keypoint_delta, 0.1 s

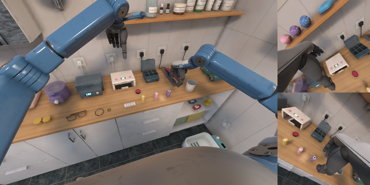R 256 504 608, 0 100 -1, -28 1 96, 43, tips 21 22 177, 22 111 178, 9 62 105, -14 57 94, -30 56 85. L -106 319 687, 0 100 0, 28 0 -96, 136, tips 22 15 175, 30 -149 177, 6 -149 178, -18 -150 173, -40 -147 146. Camera 692, 0 72 70, 100 0 0

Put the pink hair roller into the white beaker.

R463517499503501497500501505t500500500i500501500m500500500r499500500l500500500 L500499500501501500501501500
